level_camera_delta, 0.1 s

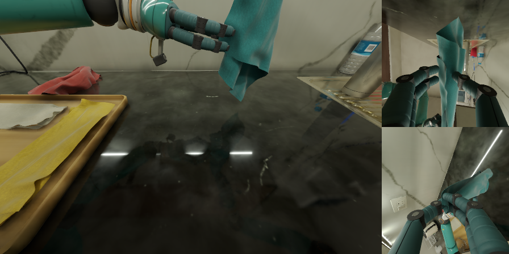R 133 -169 290, -35 71 62, 36 71 -61, 0, tips 0 -4 146, 12 3 146, -12 6 148. L 59 34 291, 96 22 -15, 16 0 99, 23, tips 0 21 145, 12 -19 146, -12 -20 146. Base. Head 0 42. Camera 1052, 0 67 74, 100 0 0

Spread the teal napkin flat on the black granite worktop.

R500500500500500500501t500518490i500488494m500482491 L500500500500500500491t500496500i500505500m500505500
